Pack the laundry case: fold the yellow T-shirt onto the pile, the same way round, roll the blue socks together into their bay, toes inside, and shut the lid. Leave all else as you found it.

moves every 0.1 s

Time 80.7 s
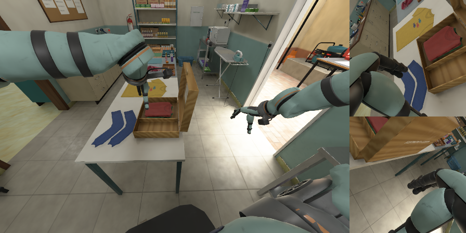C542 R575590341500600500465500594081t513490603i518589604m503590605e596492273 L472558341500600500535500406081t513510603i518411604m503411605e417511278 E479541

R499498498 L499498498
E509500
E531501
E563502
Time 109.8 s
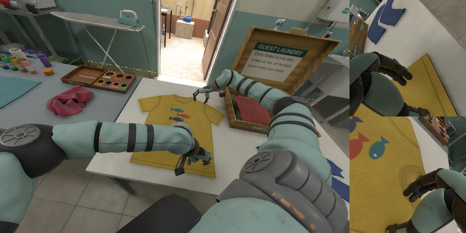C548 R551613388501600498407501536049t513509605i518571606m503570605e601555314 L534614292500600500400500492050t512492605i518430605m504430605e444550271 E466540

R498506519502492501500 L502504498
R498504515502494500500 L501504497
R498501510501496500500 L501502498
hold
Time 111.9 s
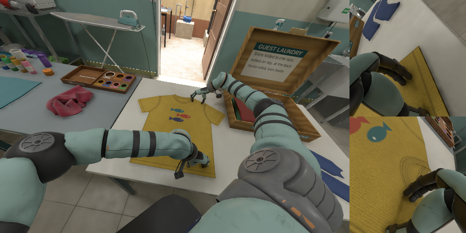C548 R550621394500600500404500528049t513509605i518571606m503570605e591563320 L535622291500600500400500492050t512492605i518430605m504430605e445555270 E466540

R500501499 L500502498
hold
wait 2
R500500498 Lm500499500
R500501498 Lt501500500
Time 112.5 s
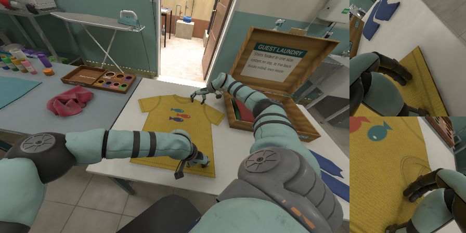C548 R550622394500600500404500528049t513508605i518571606m503570605e591564321 L535622292501600500400501492050t512492604i518430605m503430605e445556271 E466540

Rm500501500
Rt499499500
Rt500502500i500498500m500498500 Lt501498500i500502500m500502500
Rt500513499i500492500m500496500 Lt501486499i500508499m500504500
Rt502527495i500483498m500491499 Lt502472495i500517498m500509499
Rt503536489i499477495m500487497 Lt503464490i500523495m500513498
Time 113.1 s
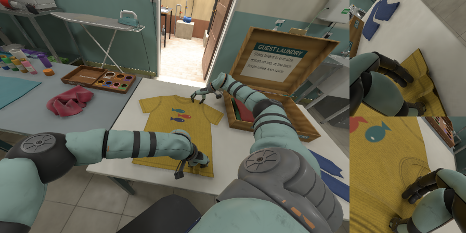C548 R550622394500600500404500528025t514525603i518561605m504564604e591564321 L535622292501600500400501492026t513476603i517440604m503436604e445556271 E466540

Rt502524493m500489498 Lt502476493i500517496m500511498
Rt500507498i500491498m500493499 Lt501493498i500508498m500508499
Rt499496503i500498501m500497501 Lt500502502i500502500m500504500
Rt499492504i500502502m500500502 Lt499507503i500499501m500500501
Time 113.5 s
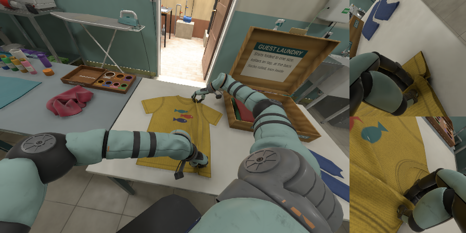C548 R550622394500600500404500528004t514537600i517551603m504555603e591564321 L535622291500600500400501492004t514463600i518449603m503445603e445556270 E466540

Rt498485505i500508502m500505502 Lt499515504i500493502m500495502
Rt498481504i501512502m500508502 Lt499519504i500489502m500492502
Rt499482503i501512502 Lt499518503i500489502m500492502
Rt499484501i501510501m500506501 Lt500515502i500490501m500493501
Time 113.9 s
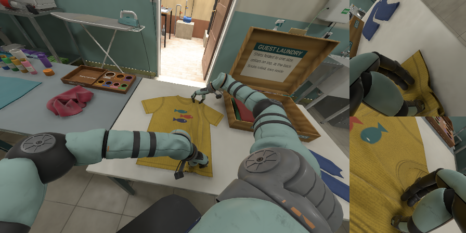C548 R550622394500600500404500528028t513521604i518561605m504561605e591564321 L535622292501600500400501492030t513481604i518439605m503438605e445556271 E466540

Rt500487501m500505501 Lt500511501i500493501m500495501
Rt500490500i500506500 Lt500509501i500494501
Rt500500501i500500501m500499500 Lt500500501i500500501m500501501
R499501499t501515498i500493499m500496499 Lt501490499i500504500m500502500
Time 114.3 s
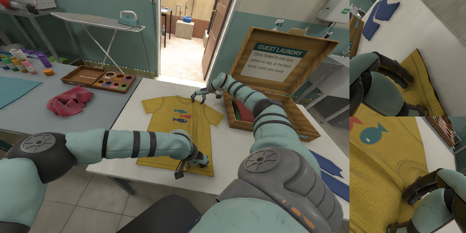C548 R550622394500600500404500528040t513511604i518564605m504564605e591564321 L535622292501600500400501492040t512487605i518435606m503436605e445556271 E466540

Rt502531492i499483496m500491498 Lt502474494i500514497m500507498
Rt505542483i499474491m500487496 Lt504461485i499524493m500513496
Rt504532486m500488497 Lt504467485i499522492m500512496
Rt501512495i500491497m500494499 Lt501486495i500510497m500508499
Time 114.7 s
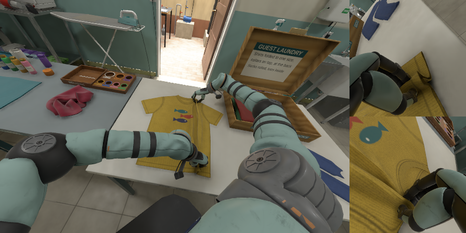C548 R550622394500600500404500528000t514538599i517550603m503552602e590564321 L535622291500600500400500492000t514461599i517449603m503448602e445556270 E466540

Rt500505499i500493499m500498501 Lt500496500i501505499m500502501
Rt500499501i500497500m500500501 Lt500501502i501502500m500499502
Rt499498502i500498500 Lt500503502i500502500
Rt499493503i500502501m500503501 Lt499508503i500499501m500497501
Rt499487504i500507502m500505502 Lt499514503i500495501m500495501
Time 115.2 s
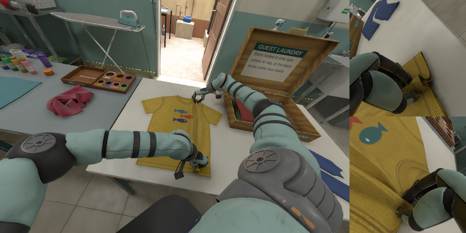C548 R550622394500600500404500528002t514536601i518550604m503552603e591564321 L535622292500600500400501492003t514464601i518449604m503447604e445556270 E466540

Rt499486503i500508502m500506502 Lt499515503i500493502m500495502
Rt499487502i500509502m500506502 Lt499514502i500492502m500495502
Rt499489501i500508501 Lt500511501i500494501
Rt500491501m500504501 Lt500509501i500495501m500497501
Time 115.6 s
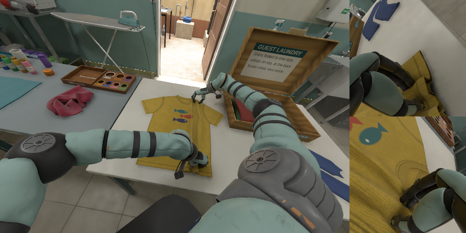C548 R550622394500600500404500528023t512521604i518557605m503558605e590564321 L535622292501600500400501492024t512479604i517443605m503443605e445556271 E466540

Rt500494500i500505500
Rt501506499i500498500m500499500 Lt500494500i500503500m500501500
Rt502520495i500488497m500494498 Lt502479495i500512497m500506498
Rt503534488i499479494m500489497 Lt504466487i499521493m500511496
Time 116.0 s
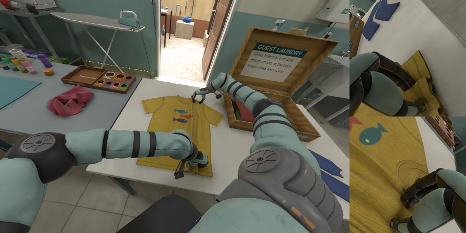C548 R550622394500600500404500528020t513523604i518556605m503557605e590564321 L535622292501600500400501492020t513477604i517445605m503443605e445556271 E466540

Rt505539479i499474488m500486494 Lt504466484i499522491m501512495
Rt503524487i500484493m500491497 Lt502483492i500511495m500507498
Rt502517492i500488495m500496499 Lt502490497i501507498m500501501
Rt500510496i498492497m501498500 Lt501496499i502504499m500499501
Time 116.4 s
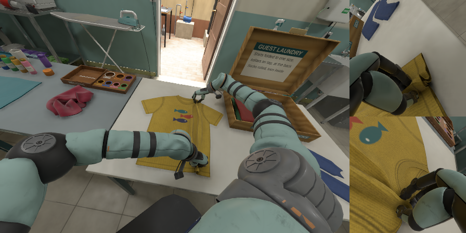C548 R550622394500600500404500528000t515537600i521548603m503550603e590564321 L535622291500600500400500492000t513464601i516451603m504452602e445556270 E466540

Rt499506498i495495499m501499500 Lt500497500i500504500m500500501
Rt500502500i498496500m500500501 Lt500500501i500503500m500500501
Rt501509497i499491498m500497500 Lt501494498i500507498m500502500
Rt502513495i499488496m500495499 Lt501489496i500509497m500504499
Rt504524487i498481491m500491496 Lt502480490i500515493m500508497
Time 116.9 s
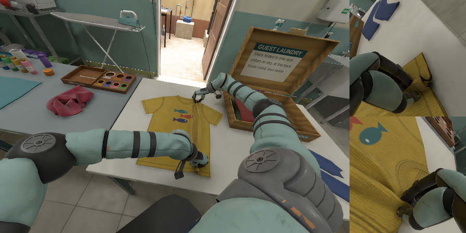C548 R550622394500600500404500528000t513537602i518548604m503549604e590564321 L535622292501600500400501492001t514465602i517452604m503451604e445556271 E466540

Rt505528483i498478489m501489495 Lt504471482i499522489m501511495
Rt505530480i498477487m501489494 Lt504469480i498524488m501511495
Ri497476487m501488495 Lt504469479i497524487
Rt505531479i498475486m500488494 Lt504468479m500511495
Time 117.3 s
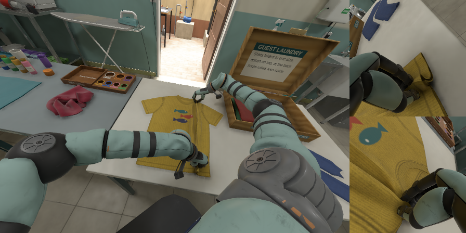C548 R550622394500600500404500528000t513538602i518549605m504548604e590564321 L535622292501600500400501492000t514464602i518452605m505454604e445556271 E466540

Lt504467478i498525486
Rm500487494 Lm499511494
Ri498474486m501487494 Li498526486
Lm499512494
Rt506531479
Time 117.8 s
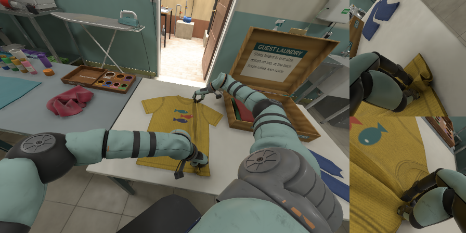C548 R550622394500600500404500528000t513538602i518549605m502546604e590564321 L535622292501600500400501492000t514463602i518452605m502455603e445556271 E466540

Lt505467478i498527485
Rt505532478
Ri497473485 Lt505466477
hold
R500498499m501488493 L499499499m503510495
R500495499i497473485 L499496499i498528485
R499490498 L499491499
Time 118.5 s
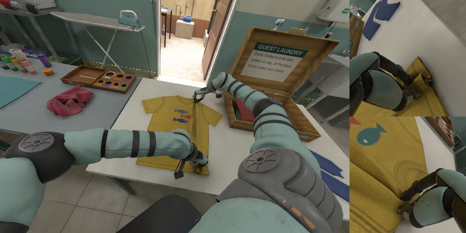C548 R550621394500600500404500528000t513539602i519549605m501545603e591564321 L535621292500600500400500492000t514463602i518451605m501457603e445555270 E466540

R497485498m503490495 L498486499
R496481498 L497483498t505465476i498529484m503510494
R495480499 L495481498
R494479499t506532478 L494480499
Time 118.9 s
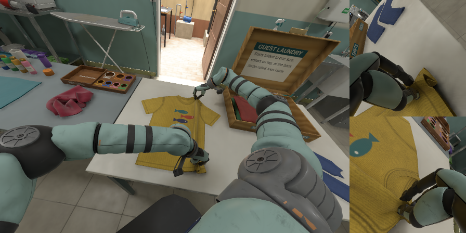C548 R549615394500600500404500528000t513539602i519549605m501544603e592560321 L533615292500600500400500492000t514464603i518452606m502457603e443551271 E466540

R494479499 L493481500
R493479499 L493480500i498529483
R492478500i497472484 L492479500
R490477500 L490479499
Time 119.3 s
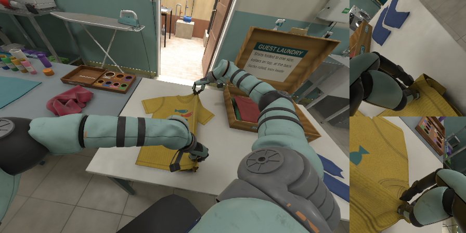C548 R545605395500600500404500528000t513539602i519549605m501544603e591556321 L530605292500600501400500492000t515464603i518452606m502457603e439546271 E466540

R488478499 L489478500
R487478499 L487479500
R486477501 L485478501
R484476501 L484477501
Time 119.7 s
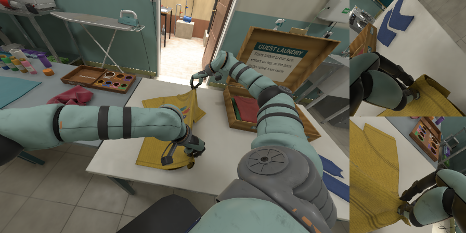C548 R540596395500600500404500528000t513539602i519549605m501544603e589552323 L525597293501600500400501492000t515464603i518452606m502457603e433540269 E466540

R482476501 L483477501
R481476501 L481477501e486487495
R480476501 L479476501
R479477501 L479477501
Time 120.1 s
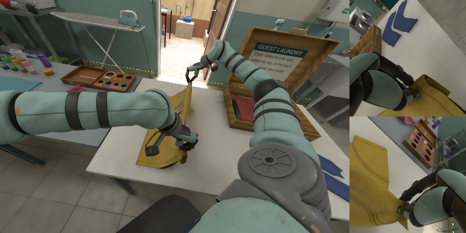C548 R530585397500600500404500528000t513539602i519549605m501544603e584549326 L515586294501600501400501492000t515464603i518452606m502457603e426534267 E466540

R479477501 L480478501
R482481500 L483481501
R486485500 L486485501
R492489500 L491491500
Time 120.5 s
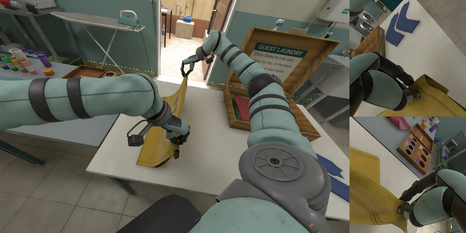C548 R524578398500600500404500528000t513539602i519549605m501544603e579547329 L508579295501600500400501492000t515464603i518452606m502457603e420531264 E466540

L497496499
hold
hold
hold
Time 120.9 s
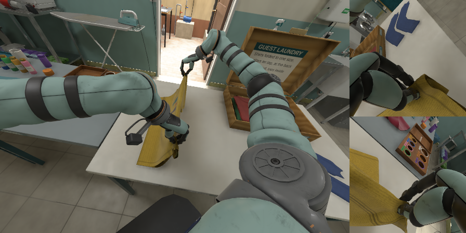C548 R523578398500600500404500528000t513539602i519549605m501544603e578546329 L508578296500600500400500492000t515464603i518452606m502457603e419531264 E466540

hold
hold
L499499497
hold
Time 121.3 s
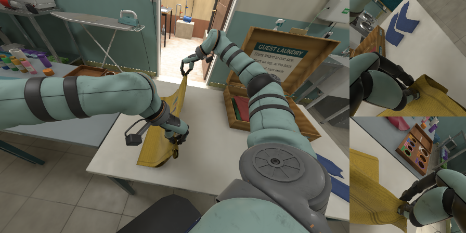C548 R523578398500600500404500528000t513539602i519549605m501544603e578546330 L508578295500600500400500492000t515464603i518452606m502457603e419531263 E466540

hold
hold
hold
hold
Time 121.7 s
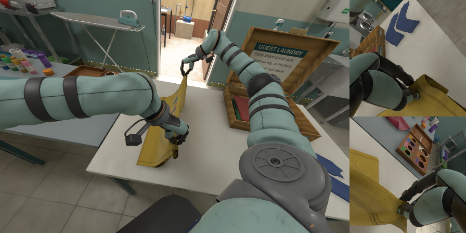C548 R523578398500600500404500528000t513539602i519549605m501544603e578546330 L508578295500600500400500492000t515464603i518452606m502457603e419531263 E466540

hold
hold
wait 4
R503502497 L503502498
R507506497 L507506497500500499500
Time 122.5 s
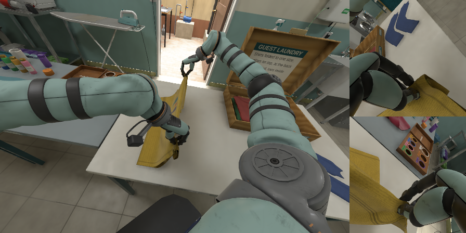C548 R524579398500600500404500528000t513539602i519549605m501544603e579547329 L509580295501600500400501492000t515464603i518452606m502457603e420531264 E466540

R512509497 L512510497
R515513496 L514514497500500499500
R516514496 L516515496
R516515496 L516515495500500498500
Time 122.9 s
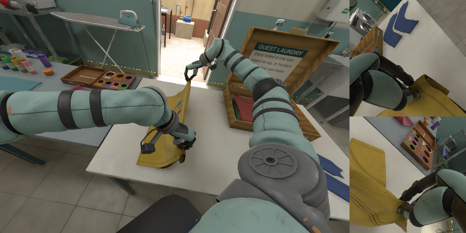C548 R531586397500600500404500528000t513539602i519549605m501544603e583549327 L516586294502600500400502492000t515464603i518452606m502457603e424535266 E466540

R517515496 L516515495
R517514496 L516515496500499498500
R516514495 L516515496
R515514496 L515514496500500498500
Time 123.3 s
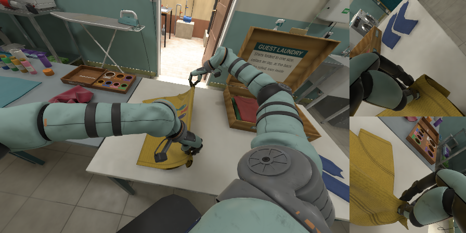C548 R537592396500600500404500528000t513539602i519549605m501544603e588551324 L522593293504600499400504491000t515463603i518452606m502457603e429540268 E466540

R515513496 L514513496
R515513496 L514513496501500498500
R514512496 L514513496500500498500
R513512496 L513513497500500498500e511510502
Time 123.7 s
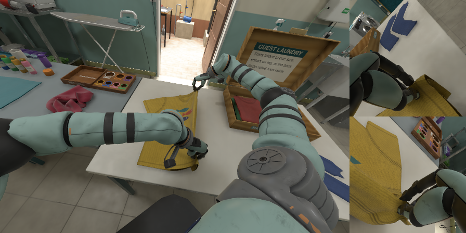C548 R544599395500600500404500528000t513539602i519549605m501544603e591553322 L529599292507600499401507492000t515463603i518452606m502457603e434545270 E466540

R513512497 L512512497500500498500
R513511497 L512511496500500498500
R512510496 L512511496
R512510496 L512511497500500498500
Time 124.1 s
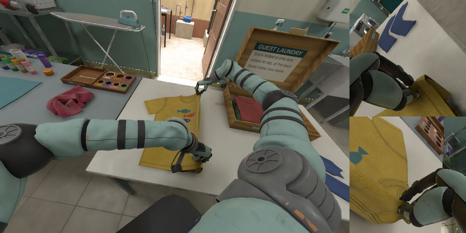C548 R550605394500600500404500528000t513539602i519549605m501544603e593555320 L534605291510600498401509492000t515463603i518452606m502457603e439549270 E466540

R511510496 L511510497e511505501
R511509497 L510509497501499498500e512498502
R511508497 L510509497e511503501
R510508496 L510509497500500498500e510509500
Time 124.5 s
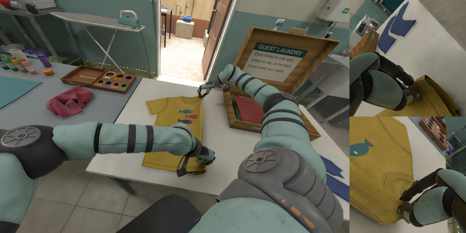C548 R555611393500600500404500528000t513539602i519549605m501544603e595556319 L540611291513599498401512491000t515463603i518452606m502457603e443551271 E466540

R509508497 L509508496e510511500
R509508497 L509508496500500499500e508511499
R509507497 L509508497500500498500e508511499
R509506497 L508507498e506511498
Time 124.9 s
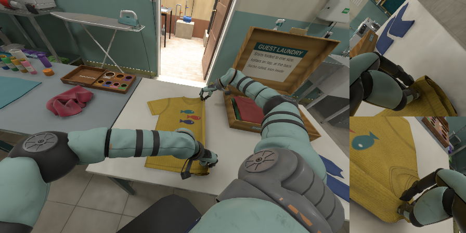C548 R559614393500600500404500528000t513539602i519549605m501544603e596558318 L544615290515599498401515492000t515463603i518452606m502457603e447555270 E466540

R508506497 L507506497500500499500e506513498
R507505497 L507506497500500499500e506514497
R506504497 L506505498e505515497
R505504497 L505504498501500499500e504514497
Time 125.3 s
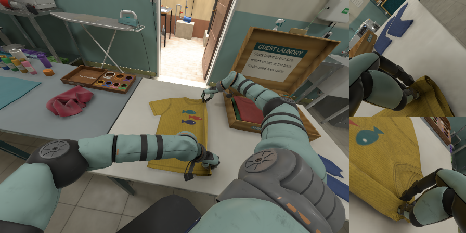C548 R562618392500600500404500528000t513539602i519549605m501544603e596559318 L547618290516599497402516492000t515463603i518452606m502457603e449560270 E466540

R504503498 L504503498e502513497
R502500498 L503501498500499499500e502511497
R501499498 L501500498
hold
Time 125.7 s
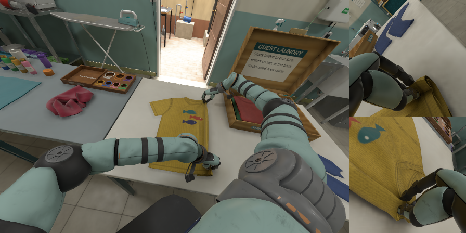C548 R564619392500600500404500528000t513539602i519549605m501544603e596560317 L548620289517598498402517491000t515463603i518452606m502457603e450564269 E466540

L500499498
hold
Lt504465476
Rt503522487i498479490m503494497 Lt502475486i498521490m501504497
Rt501500498i499495497m502504500 Lt500497497i499504497m501494500
Rt500484503i499507500m501512502 Lt498513501i500492499m501486501
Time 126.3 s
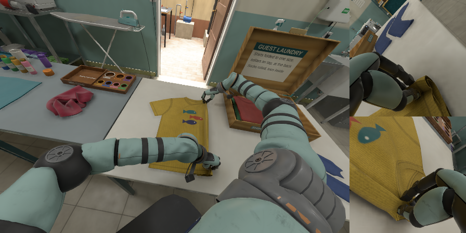C548 R564619392500600500404500528000t513539602i518550605m502545604e596560317 L548620289517598498402517491000t515464603i518451606m502455604e450564269 E466540

Rt500481503i500508500m501513502 Lt498516502i499490500m501486502
Rt499480502i500510500m502512501 Lt498518502i500489500m501488501
Rt499491501i500505500m501505500 Lt499509501i500495500m500496501
Rt500498500i500501500m500501500 Lt500503500i500499500
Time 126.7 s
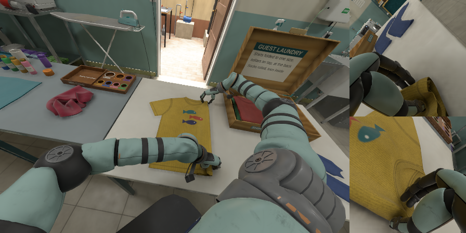C548 R564619392500600500404500528027t513519604i518558605m504559605e596560317 L548620289517598498402517491027t512480604i518441605m504441605e450564269 E466540

Rt500499500i500502500m500501500 Lt500502500i500499500m500499500
R499494498t500496500i500505500m500504500 L500494499t500504500i500496500m500495500
R499490498 L500490499
R500486498 L499487498m500497500
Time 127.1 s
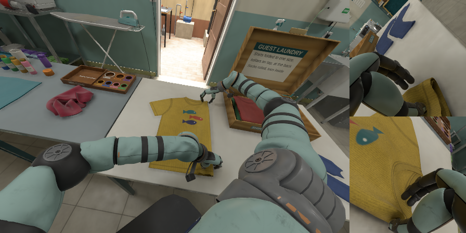C548 R564618392500600500404500528033t513517604i518562605m504562605e596559317 L548618290517598498402517491032t512483604i518438605m503438605e450563269 E466540

R499483498t500498500m500502500 L499485498t500502500i500498500m500498500e500487503
R497483498t500493500i500506500m500507500 L497484499500501502500t500507500i500493500m500494500e501481504
R494485498t500492500i500507500m500508500 L494484499501500505500t500508500i500492500m500493500e501480504
R488485500m500506500 L488485500501500506500m500494500e499476504
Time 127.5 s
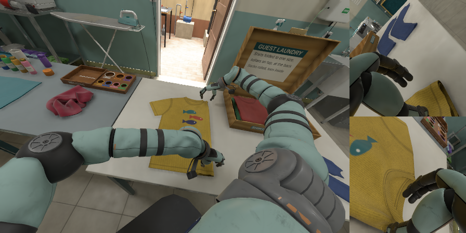C548 R562610392500600500404500528046t512510605i518569605m504569605e597556317 L546611290513599499401512492046t512490604i518431605m503431605e449555271 E466540

R481485501 L482487501501500507500e495471503
R475488502 L477489502501500507500e490476501
R474490502 L475490502501500506500
R477492501 L477492501500500505500
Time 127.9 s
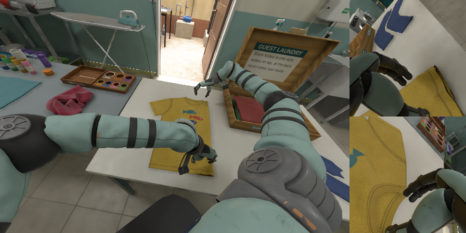C548 R551606394500600500404501528050t512508605i518570605m504570605e594555320 L536607291503600500400503491050t512492604i518430605m503430605e445544271 E466540

R482494500 L482495500500500504500
R490496500 L491497500
hold
hold
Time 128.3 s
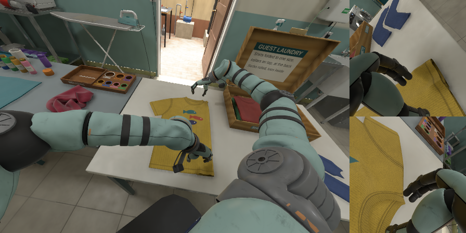C548 R548605394500600500404500528050t512508605i518570605m504570605e592555321 L532606292501600500400501491050t512492604i518430605m503430605e442542271 E466540

L500498498
R498498498 L498498498
R490500498 L490500499
R481502498 L482503500
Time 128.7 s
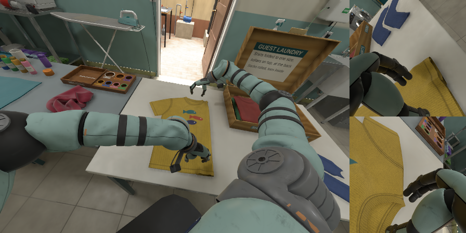C548 R545606394500600500404500528050t512508605i518570605m504570605e591555321 L529606292501600500400501491050t512492604i518430605m503430605e440542271 E466540

R471504499 L473506501
R465506500e481516509 L466507501
R463507500e480515508 L464508501
R465509499 L466509501
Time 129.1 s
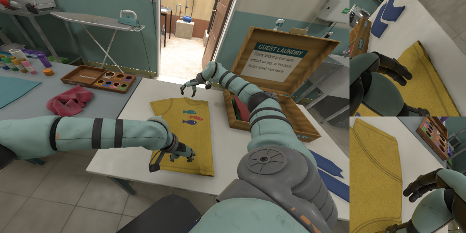C548 R532609395500600500404500528050t512508605i518570605m504570605e585560325 L517610293501600500400501491050t512492604i518430605m503430605e428545268 E466540

R470509499 L471510501
R476509499 L477510500
R485509498 L485510500
R492509498 L492510499
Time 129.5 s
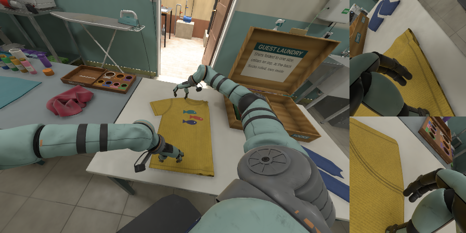C548 R521614395500600500404500528050t512508605i518570605m504570605e579564327 L507615294501600500400501491050t512492604i518430605m503430605e420550265 E466540

R497510499 L497510499
R499510498 L499509499
R499510498 L500509498
R500509499 L500508498
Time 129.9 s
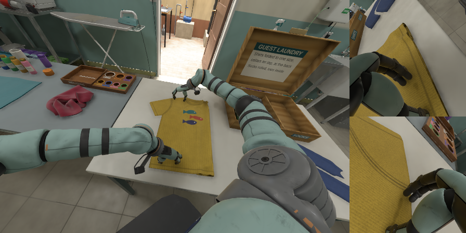C548 R520620395500600500404500528050t512508605i518570605m504570605e577567327 L506620294501600500400501491050t512492604i518430605m503430605e420553264 E466540

R500506498 L500506499
R500504498 L500505499
hold
R500501498
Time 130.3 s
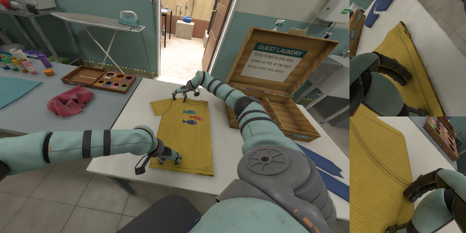C548 R520622396500600500404500528050t512508604i518570605m504570605e577568328 L506622294501600500400501491050t512492604i518430605m503430605e420555265 E466540

Lt501500500
Rt501503500i500497500m500498500 Lt501497500i500503500m500502500
Rt501515499i500490500m500496500 Lt501487499i500508500m500504500
Rt502530494i499481497m500490498 Lt502474496i500516498m500508499
Rt504538488i499475494m500486497 Lt503466491i499522496m500512498
Rt503526491i499482495m500488498 Lt502475492m500511498
